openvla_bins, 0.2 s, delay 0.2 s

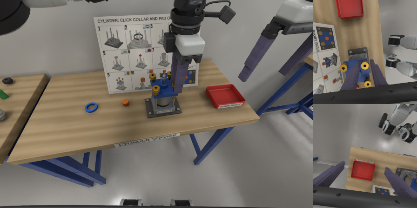R 316 -90 370, 0 64 77, -98 15 -13, 128. L 64 -62 414, 0 64 77, 18 76 -63, 33. Base. Head 0 50. Camera 424, 0 -64 -77

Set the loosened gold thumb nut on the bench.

128 128 128 128 128 128 255 128 128 128 128 186 197 67 128 128 128 128 128
